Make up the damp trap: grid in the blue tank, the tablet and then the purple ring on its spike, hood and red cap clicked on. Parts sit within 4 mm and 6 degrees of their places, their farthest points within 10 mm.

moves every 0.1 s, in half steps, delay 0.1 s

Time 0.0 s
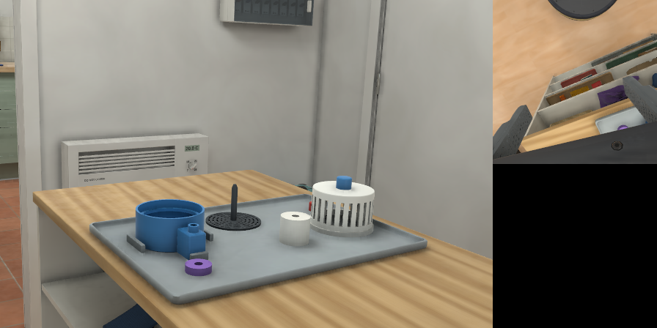C511 R423514414501600500457500590110e340441416

hold
B503499501
B511498502
B523496505
B534494507
B543492509
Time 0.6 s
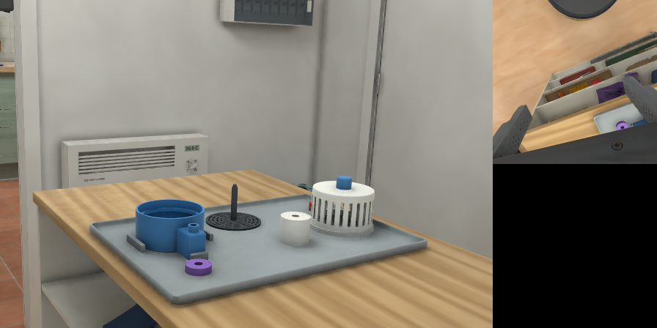C511 R429514417501600500456501590110e344441418

B552491511
B558490513
B561489513
B565489514
B564489514
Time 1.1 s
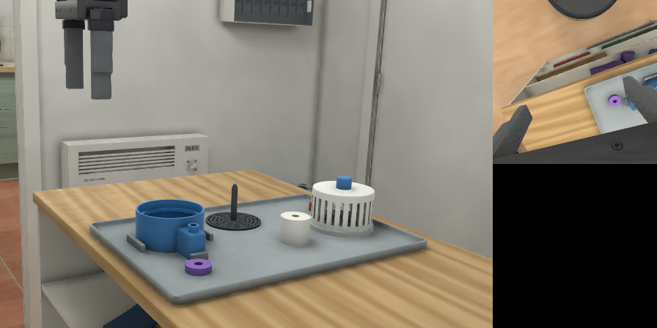C511 R459514431501600500452500588110e372441427

B560489513
B556490512
R496498498 B552491512
B544492510
B535494508
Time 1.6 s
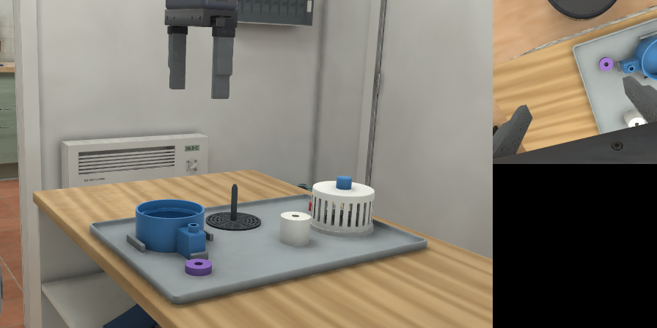C511 R489514447501600500448500585110e403441439

B524496505
B512498502
hold
hold
hold
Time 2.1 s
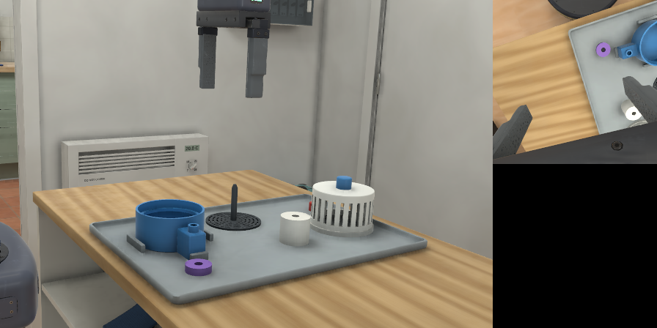C511 R496514451501600500447500585110e413441444

hold
hold
hold
R499506511500500500460
R501514525500500500460
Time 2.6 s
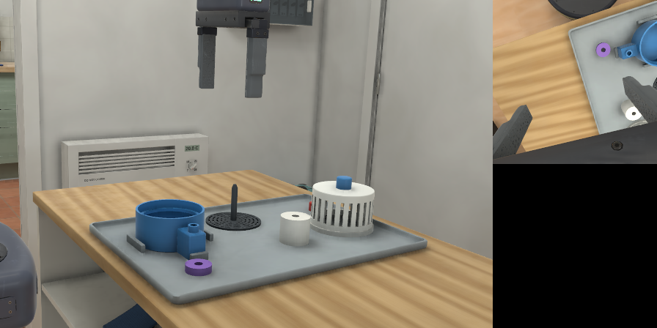C511 R497514452501600500447500585110e413441444

R502528548500498500460
R505540568500498500460
R505548581500496500460
R504550588500496500460
R505552590500494500464
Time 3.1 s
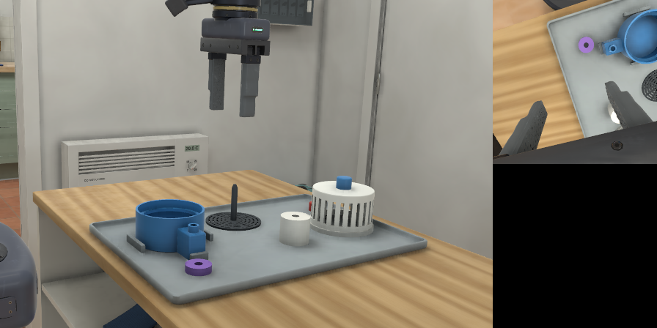C511 R498524469501600500445501583067e418441447

R505552590
R505552590503496499500
R504550588503494499500
R506550589500494500500
R505552590500496500500
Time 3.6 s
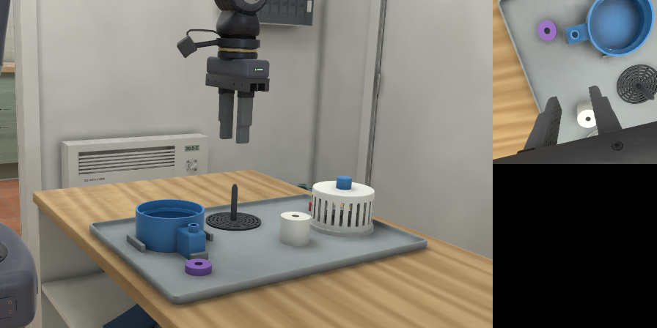C511 R499539494501600500441501581035e429445456

R505552590502496501500
R505550590502494501500
R506550589503494499500
R504550588501496498500
R504548583500496500500
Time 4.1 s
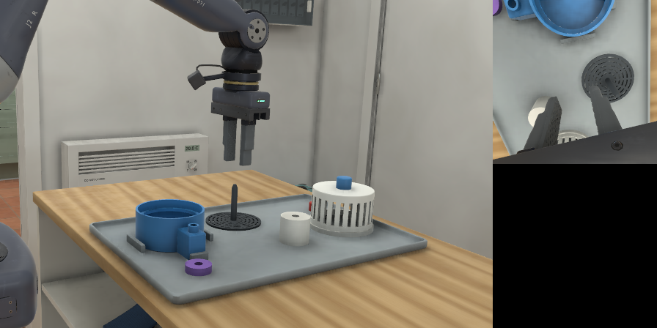C511 R500554519500600500437500578035e441454472

R505544574502496501500
R503530551
R501518532501498498500
R500506513
hold
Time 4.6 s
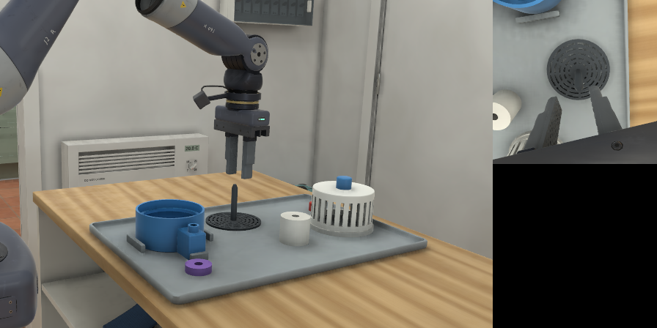C511 R501563535500600499435501576035e447463484

R499496497502500501500
hold
hold
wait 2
R498498495
hold
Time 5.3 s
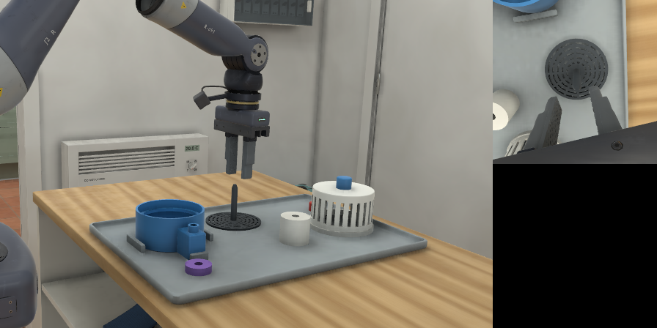C511 R501563535500600500435500576035e447464484

hold
hold
R498506499
R496518498
R494536499
R496546500
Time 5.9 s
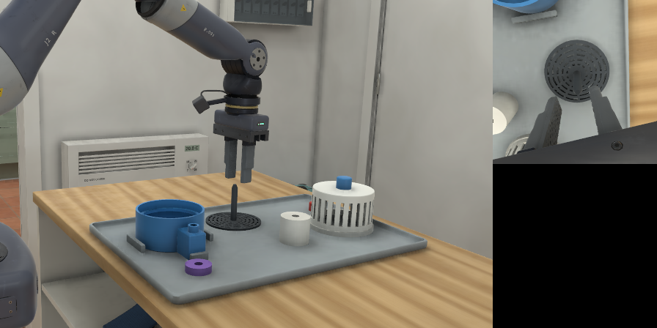C511 R501565535500600500435500576035e447464485

R496546500
R496540500500500500464
R496528498
R498514499
R499504497
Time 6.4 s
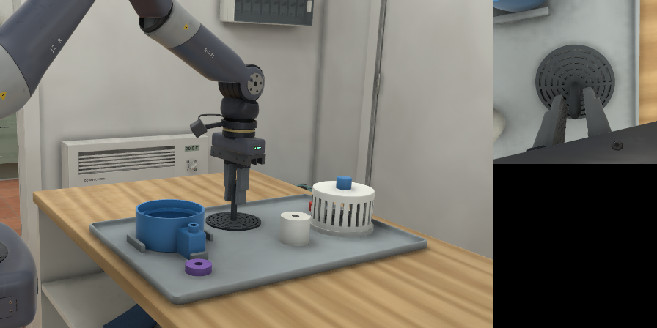C511 R500576535500600500435500576018e450468488

hold
hold
R499486497
R496468495
R485442486500500500500
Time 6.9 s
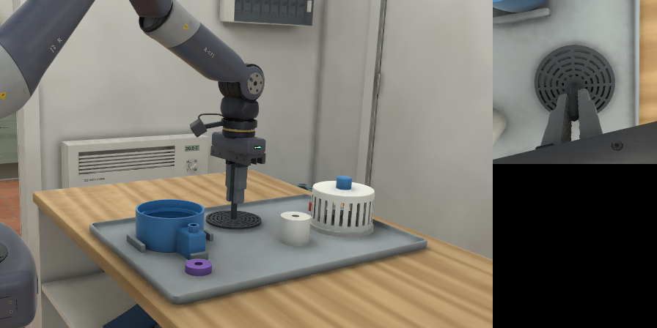C511 R500575535500600500435500576011e450468488

R473424475496500503500
R456420459495500504500
R442430446495500506500
R430450435494500508500
R423472427494500508500
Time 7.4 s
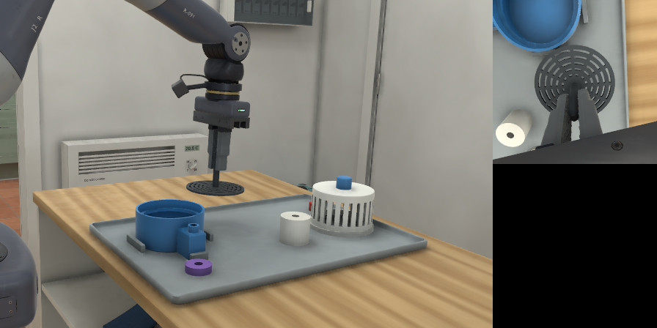C511 R489556525497600497435500576011e440456478

R422494428494500508500
R428506434495500506500
R449508451497500505500
R468504470
R487500486
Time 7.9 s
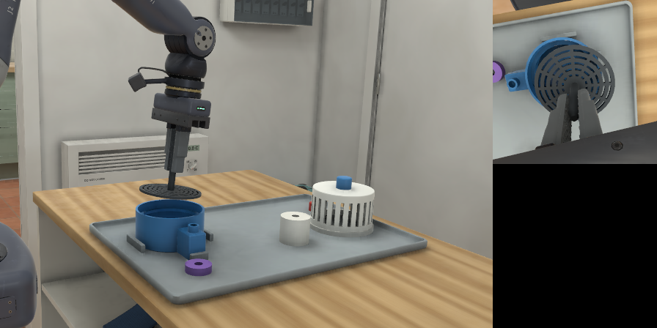C511 R472556509491599493435500576011e428447467

hold
hold
R501500498
hold
hold
R500500500
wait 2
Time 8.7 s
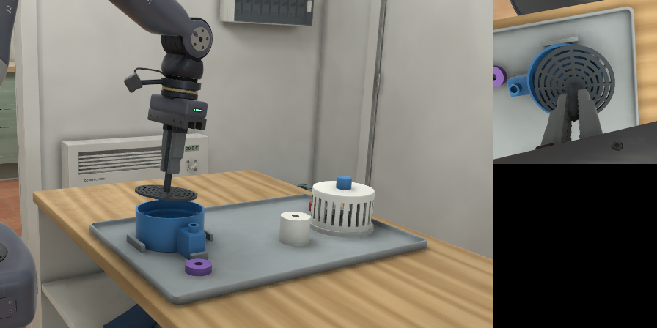C511 R471556509491599493435500576011e427447466

hold
R505504489
R510508480
R508516480
R506522483
R505520491
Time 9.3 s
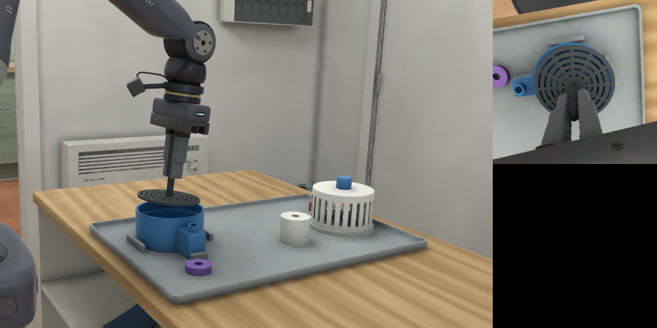C511 R472558506491599493435500576011e429447466

R504514497
R504512502
R504512502
R500512500503500495500
R496512495507500490500
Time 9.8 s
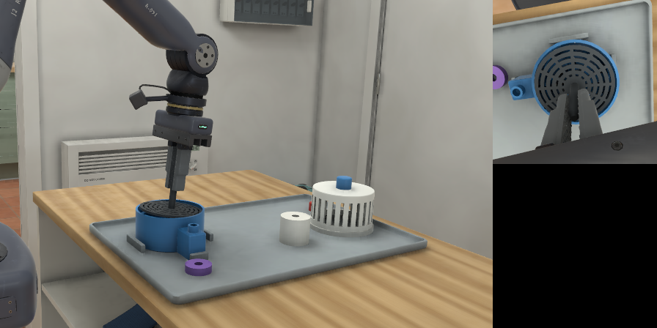C511 R474563505491599492435500576011e431449468

R492510494511500488500
R494508495510500489500
hold
R499502497501500498500
hold
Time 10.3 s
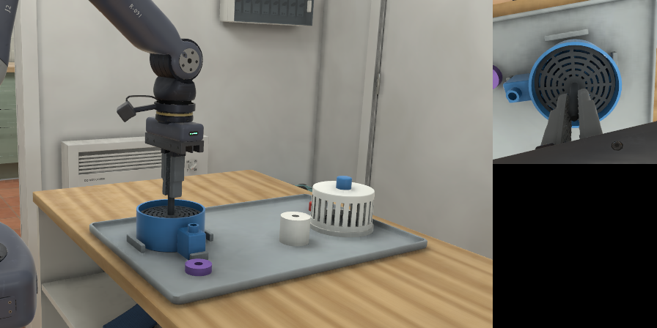C511 R472565504499600500435500576011e428447465

hold
R499502497500500500514
hold
hold
hold
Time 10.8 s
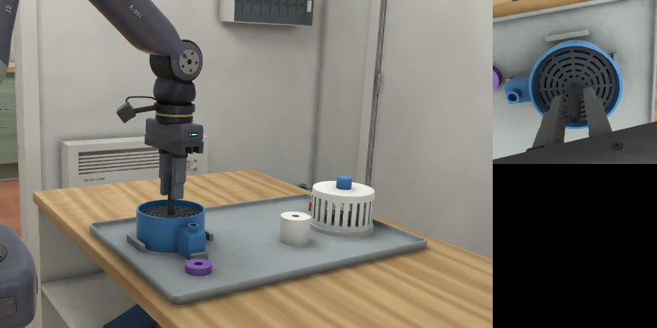C511 R472566504499600500435500576025e428447465

hold
hold
R500486500
R500468500
R506440501
R518424500500500500540
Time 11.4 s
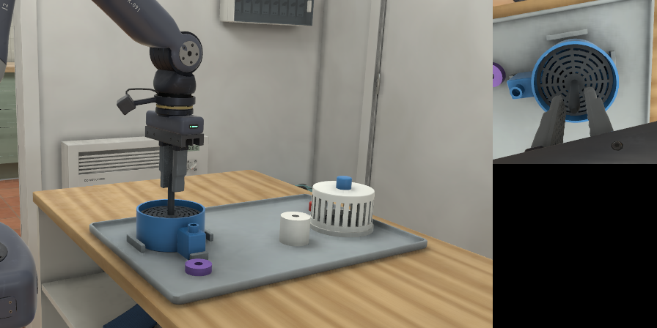C511 R473561504500600500435500576025e426446464

R550436503500500500540
R582462506500500500540
R599496508500500500540
R604520508500500500533
R601536509
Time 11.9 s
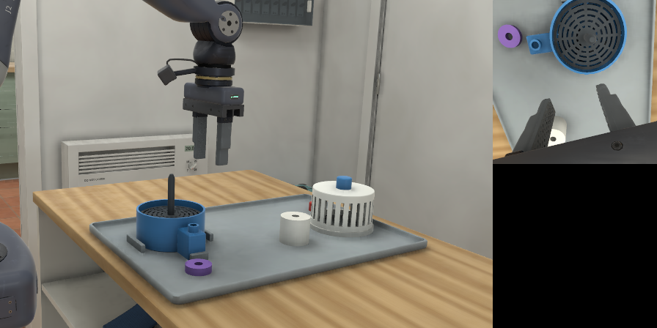C511 R491550506500600500435500576056e431447464

R599544508
R597548509
R595552508
R587552506
R576548505
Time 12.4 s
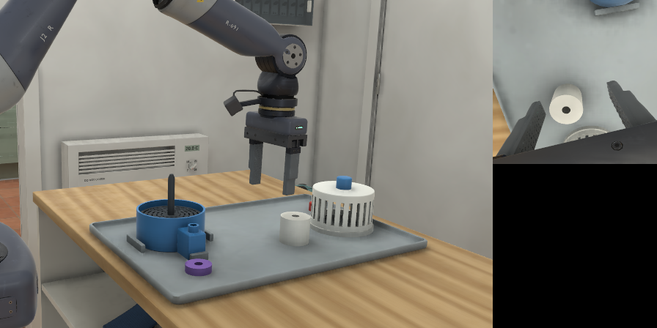C511 R518563509499600499435500576075e453461472

R556536504
R534522504
R513508500
hold
hold
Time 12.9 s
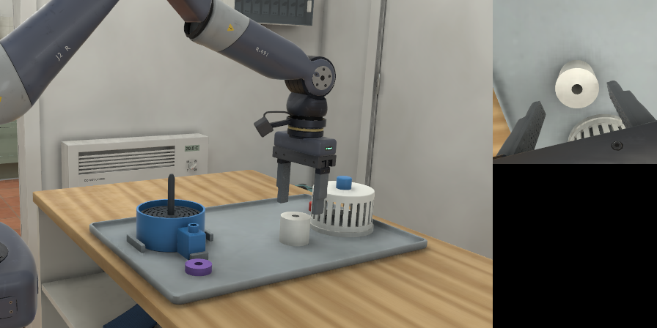C511 R529570510500600499435500576075e463472475

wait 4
R498498499
hold
hold
R496514498
R494532499
R493548501
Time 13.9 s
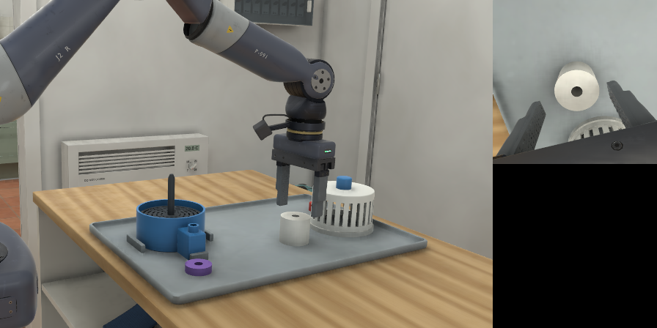C511 R529573510500600500435500576075e464472475

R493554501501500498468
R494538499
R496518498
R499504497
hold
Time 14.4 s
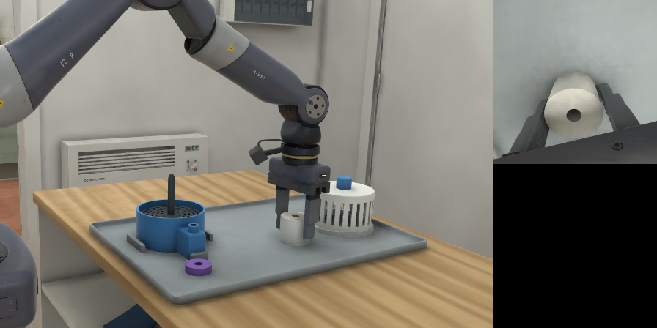C511 R528582511501600500435500576053e466476477

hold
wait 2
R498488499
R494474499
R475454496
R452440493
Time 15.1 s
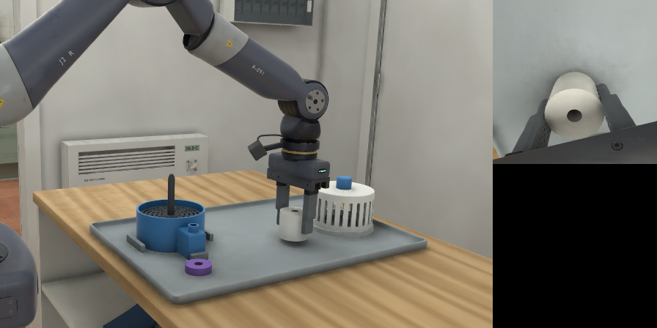C511 R527579510500600500435500576052e465475476

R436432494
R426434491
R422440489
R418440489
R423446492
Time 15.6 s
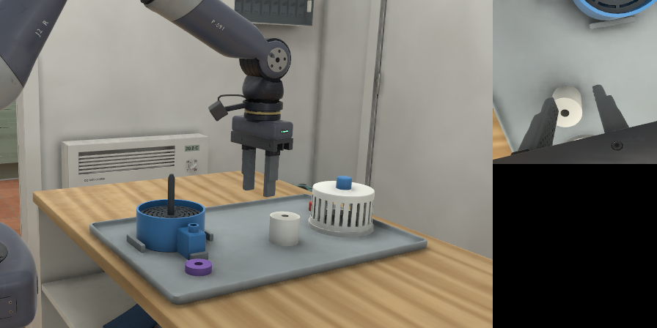C511 R508562508501600500435501576043e449459471

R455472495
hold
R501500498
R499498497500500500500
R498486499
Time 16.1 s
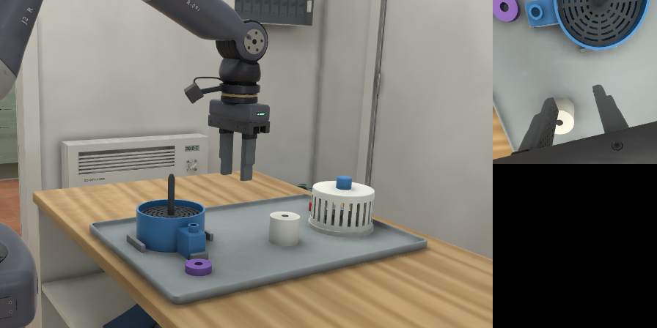C511 R500557508501600500435500576043e440452468

R500474500
R516474499
R538484501
R559518503
R571554505500500500532
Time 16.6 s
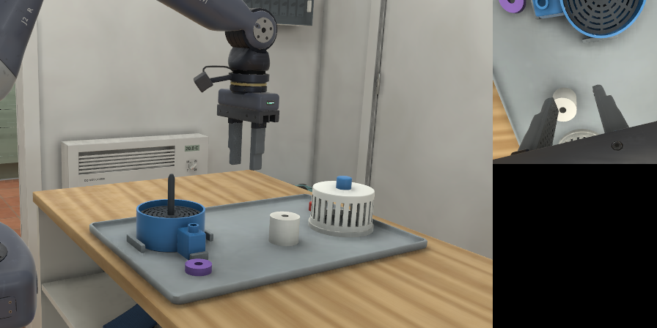C511 R506552508501600500435501576043e441453468

R573570506
R564566506500500500500
R546550503
R529532501
R513512500
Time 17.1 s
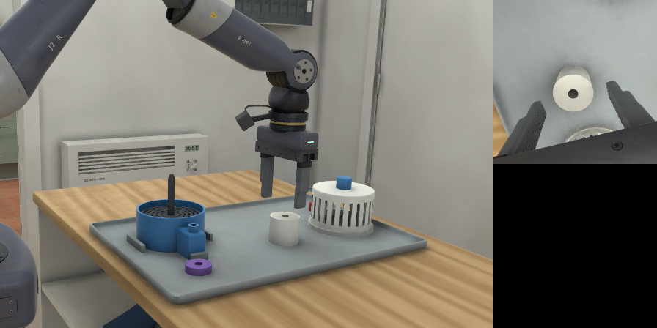C511 R522568510500600500435500576075e458466474

hold
R499498497
hold
R498500499
R498506499
R498514499
R499530497
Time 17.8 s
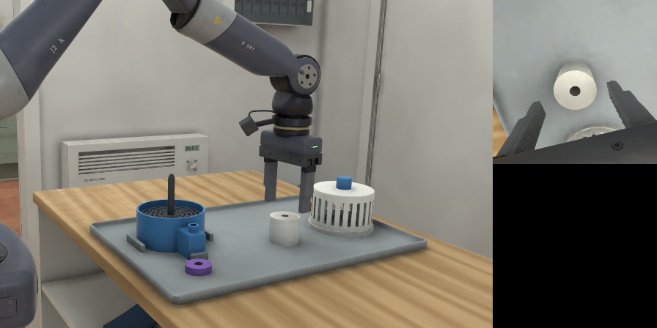C511 R523570510501600500435501576075e460468474

R499542497
R498544499
R498538499502500501468
R498524499
R499514497
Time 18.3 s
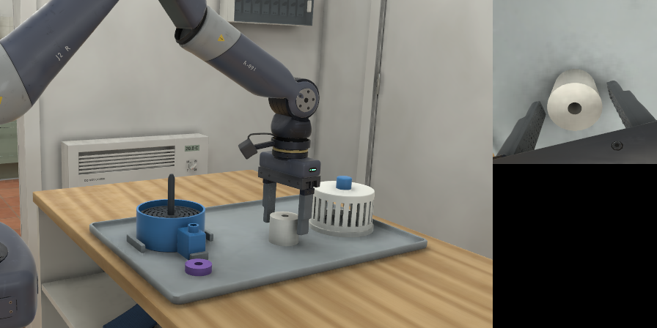C511 R523580510500600500435500576075e463473476

R498506499
hold
hold
hold
R498498499500500500492
hold
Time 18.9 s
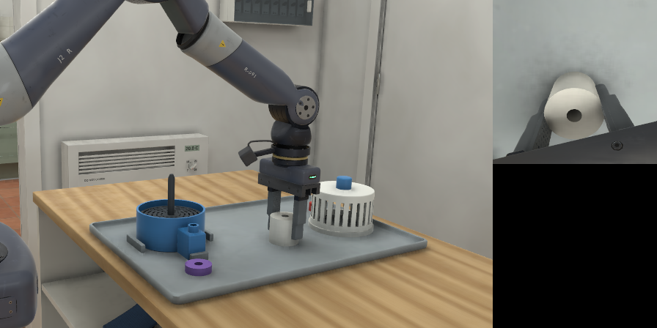C511 R523583510500600500435500576050e464474477

hold
R498484499
R492468498
R471448496
R446434492
R429424490
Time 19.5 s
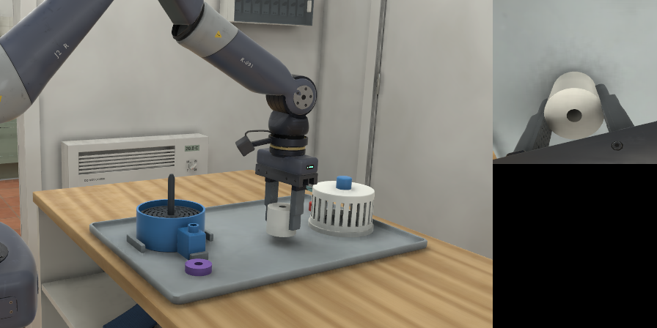C511 R521577510500600500435500576050e460469475

R421424491
R415428490
R409432489
R406440490
R406448490
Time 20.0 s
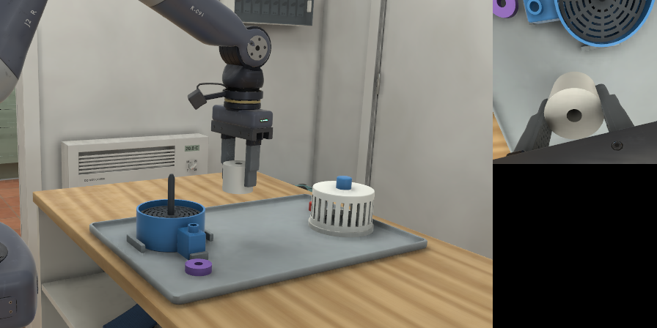C511 R499557508500600500435500576050e440452468

R404458489
R410472487499498502500
R431488489
R460500495
R483502498
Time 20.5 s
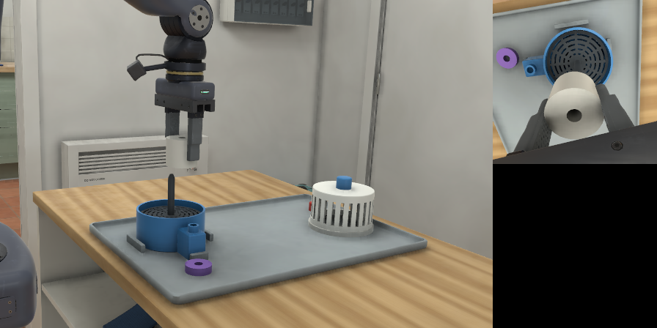C511 R475548505500600500434500575050e421444459

R494500499
hold
hold
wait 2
R503500499
hold
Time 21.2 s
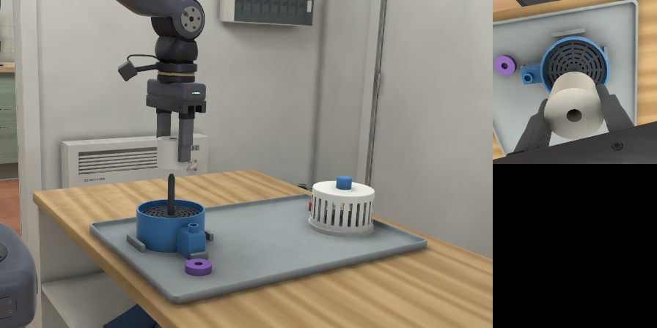C511 R473549505500600500434500575050e420443459

hold
hold
R501510498
R501520498
R499528497
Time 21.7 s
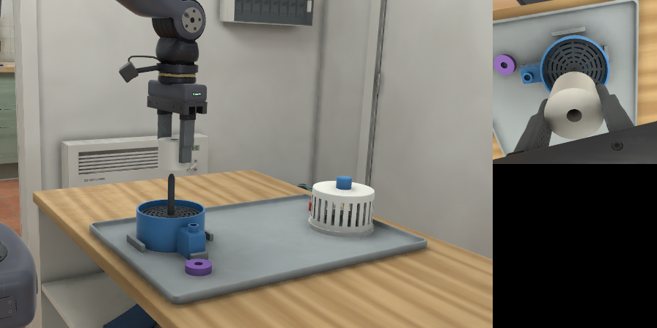C511 R473550505500600500434500575050e421443459

R499532497
R497548496
R497572496
R500562500
R501550498
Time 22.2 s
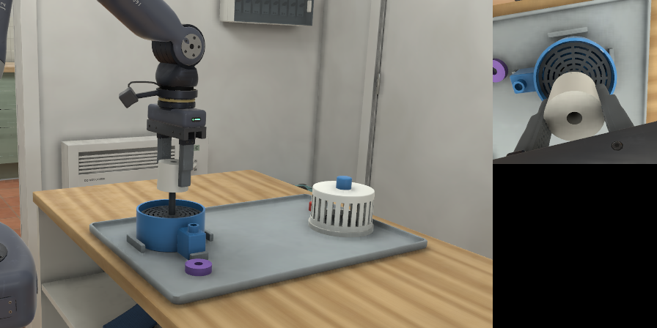C511 R473562505500600500434500575049e427446464

R501534498
R499520497
R498508499
hold
hold
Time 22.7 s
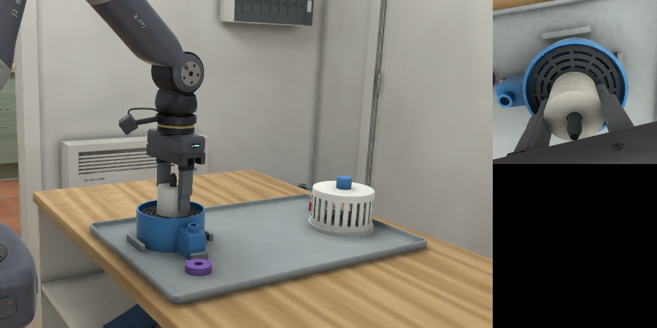C511 R473571505500600500434500575049e431449468

R501498498
R501498498501500498517
hold
hold
hold
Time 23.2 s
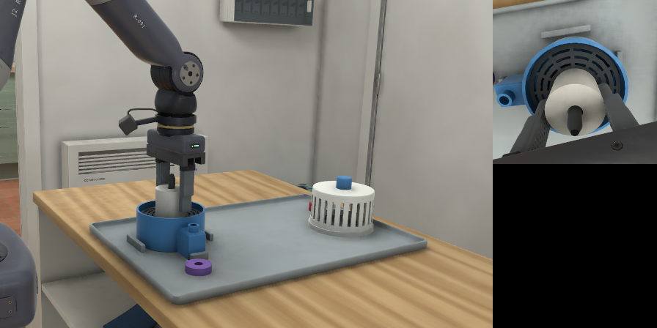C511 R474571505501600500434500575060e431448468

hold
hold
R498488499
R499474497
R500450496500498500500
R504430493500496500495
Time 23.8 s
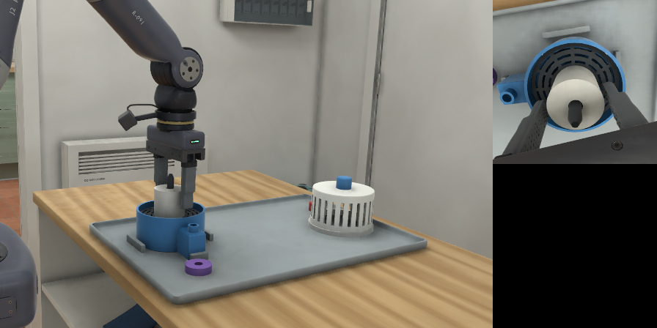C511 R473568505500600500434500575066e430448467

R510422476500486500500
R517430457499478502500
R526468437499474502500
R533510423500474500500
R534540421500474500500
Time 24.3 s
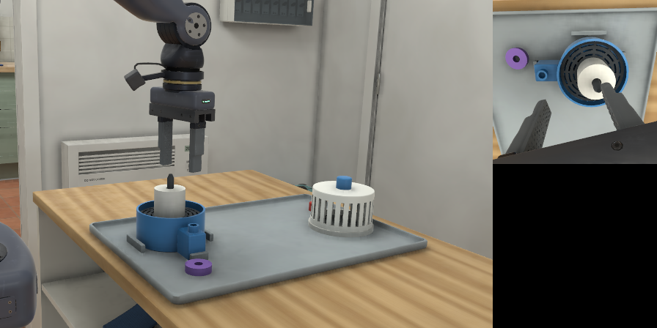C511 R477552496500600500424500565061e422443457

R530556428500474500500
R528568433500474500500
R527572439500474500500
R521572450500476500500
R516568461498480499500
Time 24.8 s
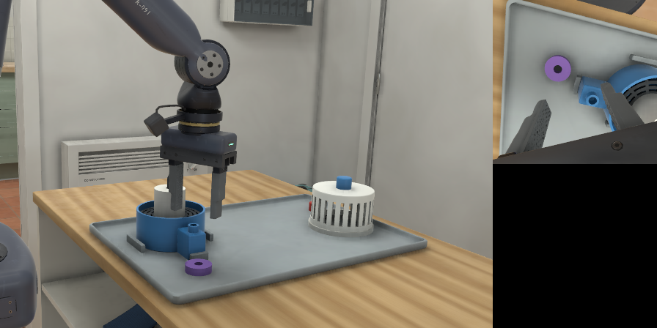C511 R486567477500600500410499544061e433446455

R508550475499486497500
R504532488501492498500
R500514496
hold
hold
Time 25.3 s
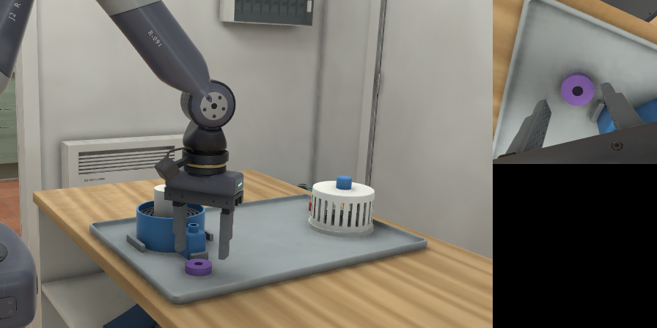C511 R488579471500600500406500533061e443451456

hold
hold
R498506499
R498514499
R497522501
R496526503500500500473
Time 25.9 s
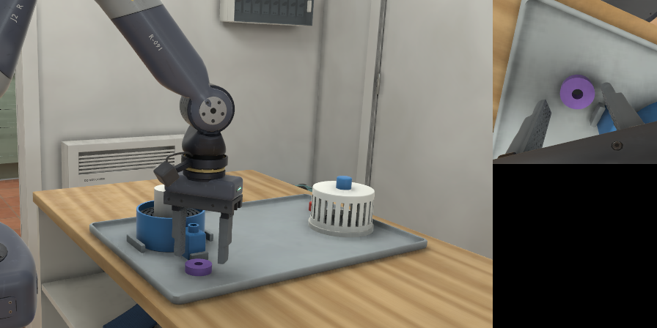C511 R488581471500600500406500533061e444451456

R496522500
R498514499
hold
hold
hold
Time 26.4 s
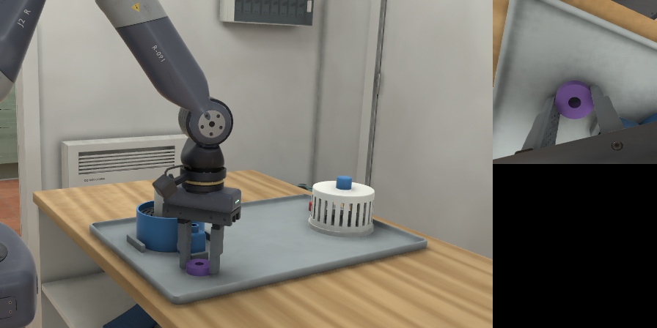C511 R488586471500600500406500533038e448454457

hold
R498500499500500500495
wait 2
R501488498
R500474500
R495450511500506500500
R489432521500514500500
R484422530500522500500
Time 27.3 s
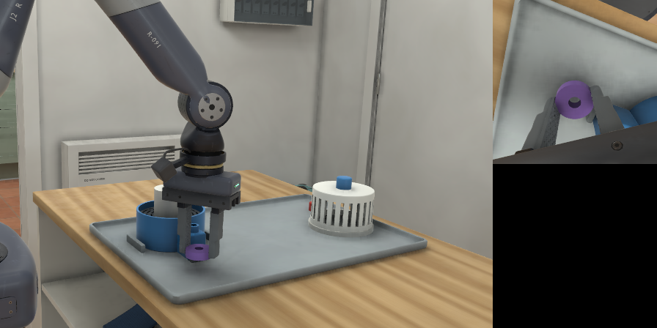C511 R487578473500600500407500537038e443451456

R482416540500526500500
R478418552500530500500
R474428559500530500500
R470438568500530500500
R467452573500530500500
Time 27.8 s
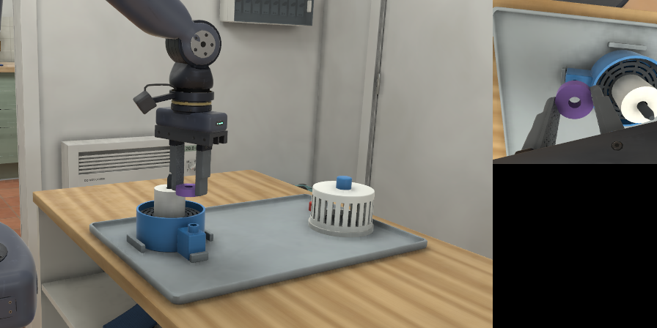C511 R481556486501600500420501560038e425444455

R469470574499528502500
R470486568501524503500
R477500549502516501500
R488506528503508499500
R495506513
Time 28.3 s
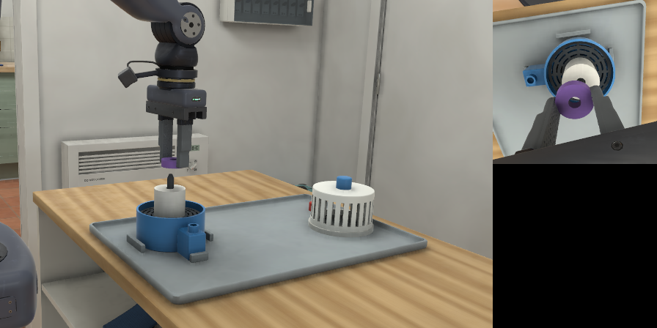C511 R473551504500600500434500575038e421443459

R498502504500500500500
hold
hold
R501508498
R501518498
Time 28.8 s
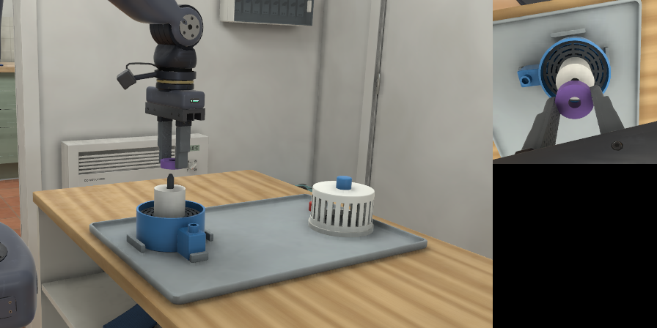C511 R473552505500600500434500575038e421444460

R501522498
R499522497
R499524497
R501524498
R501520498
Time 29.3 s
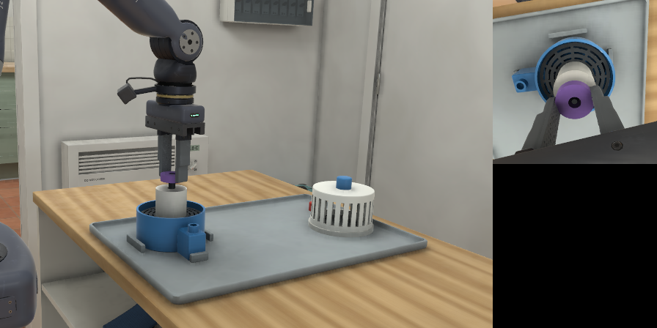C511 R473559505500600500434500575038e424445462

R499516497
R498508499
R500502500
hold
hold
R500500500
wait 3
